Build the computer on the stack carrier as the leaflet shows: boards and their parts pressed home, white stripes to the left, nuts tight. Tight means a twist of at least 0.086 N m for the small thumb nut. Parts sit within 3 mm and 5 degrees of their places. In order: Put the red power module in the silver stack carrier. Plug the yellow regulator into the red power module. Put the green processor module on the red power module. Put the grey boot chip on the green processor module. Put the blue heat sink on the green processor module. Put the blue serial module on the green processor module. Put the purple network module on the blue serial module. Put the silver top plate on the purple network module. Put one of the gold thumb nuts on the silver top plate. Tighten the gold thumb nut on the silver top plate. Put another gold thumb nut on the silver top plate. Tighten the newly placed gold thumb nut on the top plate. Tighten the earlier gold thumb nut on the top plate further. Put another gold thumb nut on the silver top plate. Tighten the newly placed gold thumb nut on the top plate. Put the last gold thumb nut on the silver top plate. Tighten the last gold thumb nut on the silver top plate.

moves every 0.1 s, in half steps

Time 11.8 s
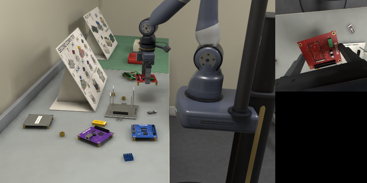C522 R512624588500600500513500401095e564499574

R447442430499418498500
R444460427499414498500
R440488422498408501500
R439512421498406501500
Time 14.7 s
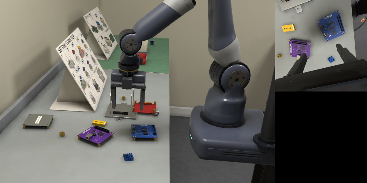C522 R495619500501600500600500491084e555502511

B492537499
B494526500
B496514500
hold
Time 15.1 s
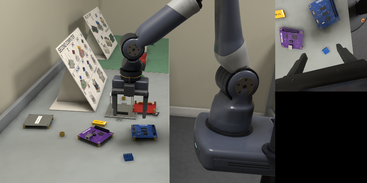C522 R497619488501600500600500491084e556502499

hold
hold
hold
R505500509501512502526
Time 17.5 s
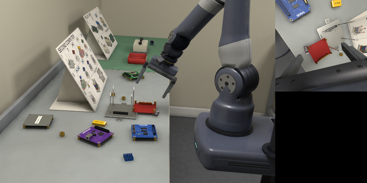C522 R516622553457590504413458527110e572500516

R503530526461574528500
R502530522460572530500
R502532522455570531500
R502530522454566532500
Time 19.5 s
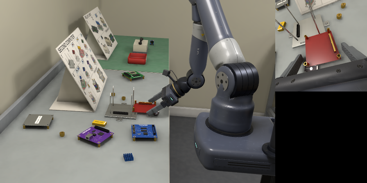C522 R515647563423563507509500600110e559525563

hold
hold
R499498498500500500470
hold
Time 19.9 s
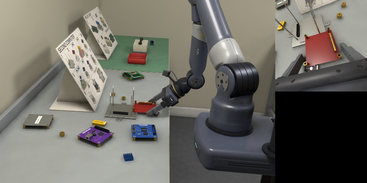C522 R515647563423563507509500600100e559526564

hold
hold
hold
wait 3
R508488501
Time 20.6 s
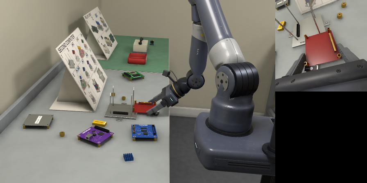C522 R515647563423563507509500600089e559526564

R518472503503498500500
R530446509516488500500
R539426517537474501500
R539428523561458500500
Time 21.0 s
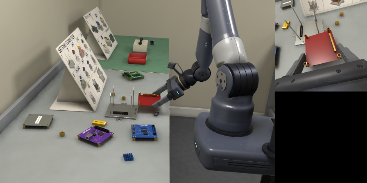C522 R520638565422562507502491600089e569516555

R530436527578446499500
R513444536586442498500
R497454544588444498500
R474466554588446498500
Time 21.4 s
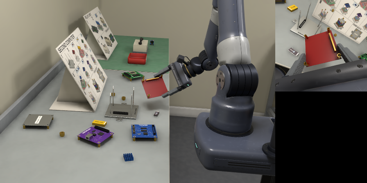C522 R525624573418556512462432563089e576509546

R454476565592446496500
R441482573592448493500
R436484574592452493500
R435486572592454493500
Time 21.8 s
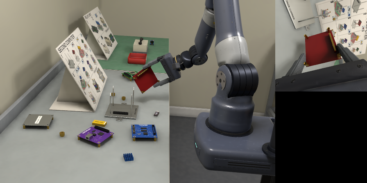C522 R513619588415550516448415487089e571512550

R438490573593454492500
R446504567595456491500
R455522562595458491500
R469542551591462492500
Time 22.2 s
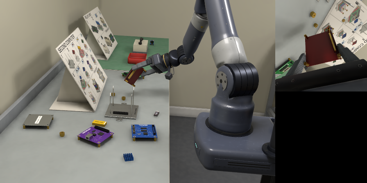C522 R500620603412543519460453421089e565519558

R480554539582466491500
R490546526561476492500
R494530515539486494500
R499512506519494498500
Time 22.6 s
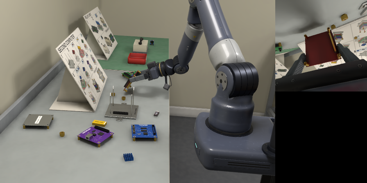C522 R497629610410538521476495403089e561530568

R500504500
hold
hold
hold
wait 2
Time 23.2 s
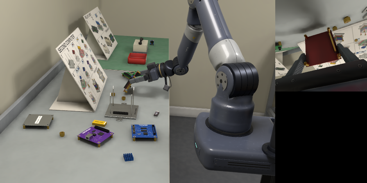C522 R497631610410537521477500403089e561530569

R500496497
hold
R502498499
hold
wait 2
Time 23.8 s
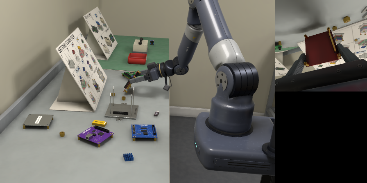C522 R497630610410537521477500403089e561530569

R500504497
R500508497
R500508497
R502506499
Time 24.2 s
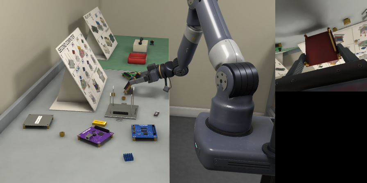C522 R497632610410537521477500403089e560531569

R500506500
R500504500
R502502499
R502502499
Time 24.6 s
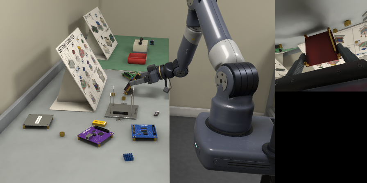C522 R497633610410537521477500403089e560532570

R500504497
hold
R500498500
R500498500
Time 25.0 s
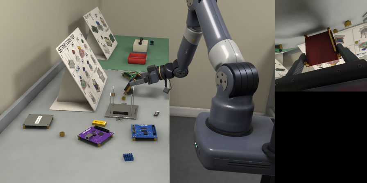C522 R497633610410537521477500403089e560532571

hold
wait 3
R500498497500500500509
R502500499
R510502497499500496500
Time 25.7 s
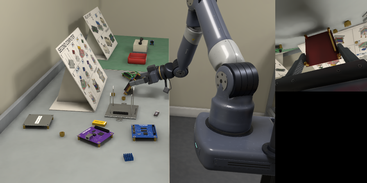C522 R497633610410537521477500403090e560532570

R519508495498500488500
R523510494496500485500
R523514494496500485500
R521516494499500486500
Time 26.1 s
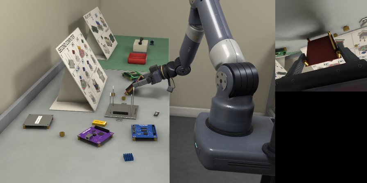C522 R501635609413545520477499403090e562530569

R519516495499500486500
R516518495497500484500
R515520496497500484500
R513522497497502487500
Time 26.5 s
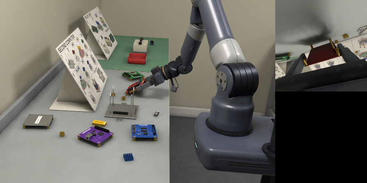C522 R506639608419555518478500402090e563529568

R512524498497502487500
R510526497497500484500
R507522497499500486500
R503512497
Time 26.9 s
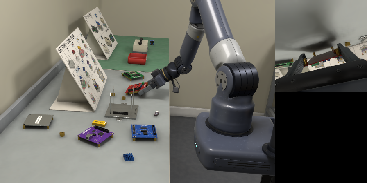C522 R508644607425563518477500403090e562529568

hold
hold
R499506498
R499510498499500498500
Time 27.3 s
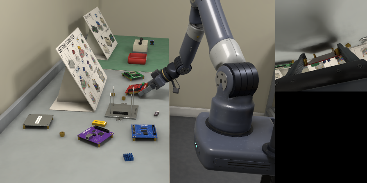C522 R508645607425564518477500403090e562529569

R500510500
R500506500
R500504500
R499502498500500500520
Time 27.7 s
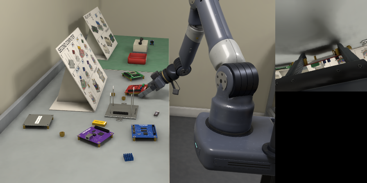C522 R508647607425564517477500403090e562531570

hold
hold
R500498500
hold
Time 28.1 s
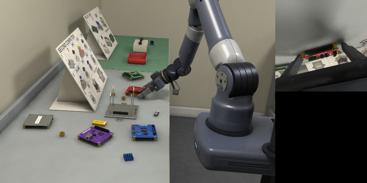C522 R508647607425564517477499403110e562531570

hold
hold
R502486499
R502468499502500499500
R497446500498500488500
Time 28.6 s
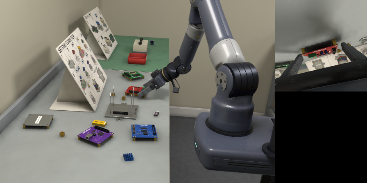C522 R508644607426564517477500403110e562528567

R494436499494500479500
R493454501492500468500
R491482502490500459500
R488494504489500458500
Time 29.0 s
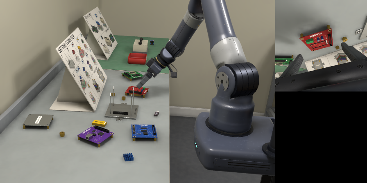C522 R506635607442581513478500403110e560519556

R491498505489500458500
R494498502489500455500
R494496502490500452500
R495496504490500452500
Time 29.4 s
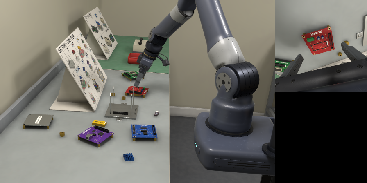C522 R504634608472596506478500402110e553520553

R495496504488500453500
R497502503491502463500
R498516501497502480500
R502520499499500493500
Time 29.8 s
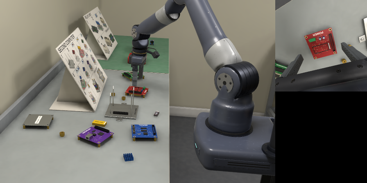C522 R503635609499600500477500403110e545526556

R502512499
R502502499500500500500
hold
hold
R500508497
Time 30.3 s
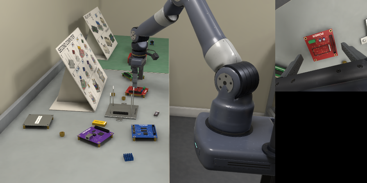C522 R503637609500600500477500403110e544527556

R500518497
R499532496
R497540497500498500500
R500536497
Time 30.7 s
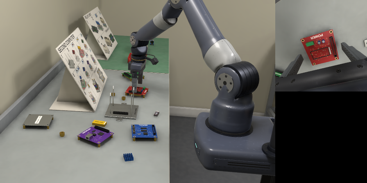C522 R503643609500600500478500402110e542530558

R500524500
R502510499
hold
R502498499
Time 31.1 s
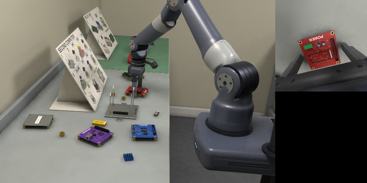C522 R503647609500600500478500402110e541532560

R502500499500500500469
hold
hold
R500498500
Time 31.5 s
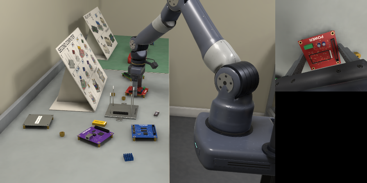C522 R503647609500600500478500402090e541532560

hold
hold
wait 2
R502486499
R501472494
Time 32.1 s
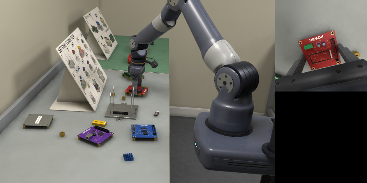C522 R503645609500600500478500402089e541531559

R494456479
R487442462500498500500
R483430444500494500500
R480428434500494500500
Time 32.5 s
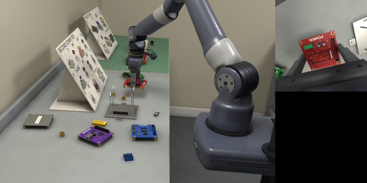C522 R500632599500600500481500402089e543523551

R477426429500494500500
R475430428500494500500
R474444423500494500500
R472456414499494498500
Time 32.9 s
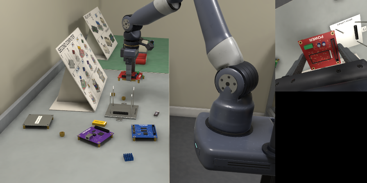C522 R494619583500600501485501401089e546514538

R469478407497494500500
R468496405498492501500
R471506413500492500500
R477508423500494500500
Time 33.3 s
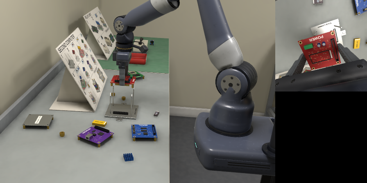C522 R488618563501600501490501400089e546510528

R483506447498496501500
R491502469
R496500485
hold
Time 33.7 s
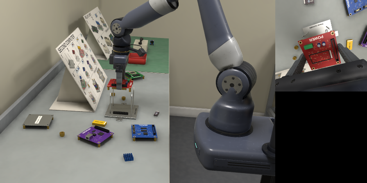C522 R486619557500600500492500400089e545510525

hold
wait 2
R508504501
R514510502500498500500
R511512501
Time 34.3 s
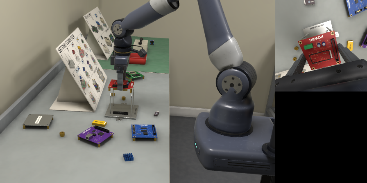C522 R487620557500600500492500400089e545510525

R506510501
R503508500
R503508500
R500508500
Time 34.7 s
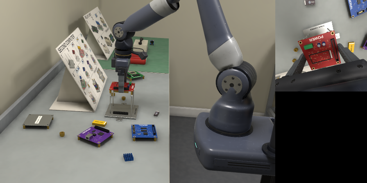C522 R488622557500600500492500400089e544510526

R500508500
hold
hold
hold
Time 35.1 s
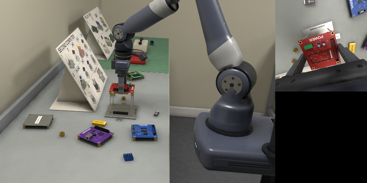C522 R488624557500600500492500400089e544511526

R503508500
R503522500
R502542499
R502560499
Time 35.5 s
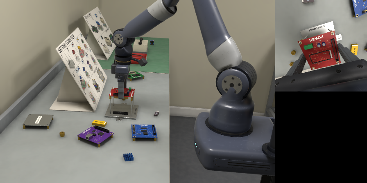C522 R488631557500600500492500400089e541512528

R503568500
R503566500
R502550499
R502532499
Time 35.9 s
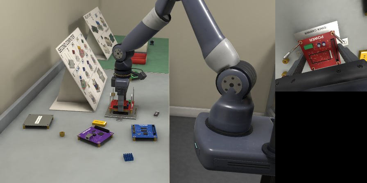C522 R488643557500600500492500400089e534518532

R502524499
R503520500
R503522500
R503528500
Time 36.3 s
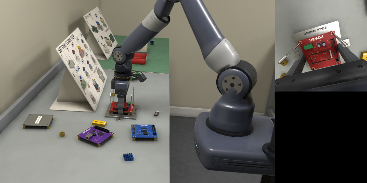C522 R488645557500600500492500400089e532520533

hold
hold
R502518499
R502508499500500500500
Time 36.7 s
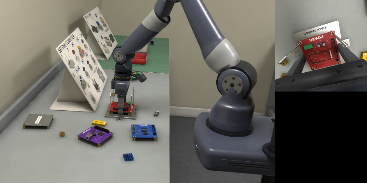C522 R488645557500600500492500400089e532520533

R502500499
R502496499
hold
hold
R502496499500500500513
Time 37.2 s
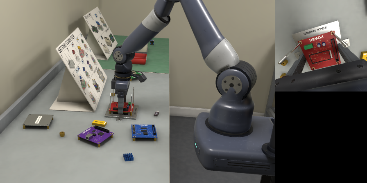C522 R488645557500600500492500400089e533520532

hold
hold
hold
R501492502
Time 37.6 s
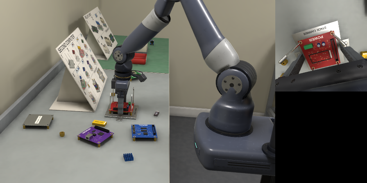C522 R488645557500600500492500400102e533519532

R501480502
R500460500
R500434500
R502412499500500500460
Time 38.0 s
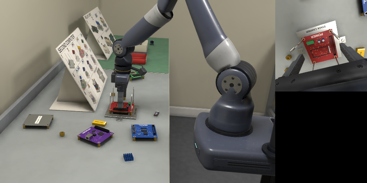C522 R487636557500600500492500400102e538515529

R502400499500500500460
R493402488500502500460
R478416466500506500460
R461444442500510500461
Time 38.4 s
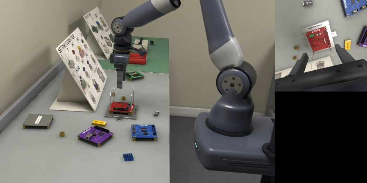C522 R486617555499600500491500400078e547508522

R448480426499512498500
R442506418499512498500
R441518414500514500500
R449534423500514500500
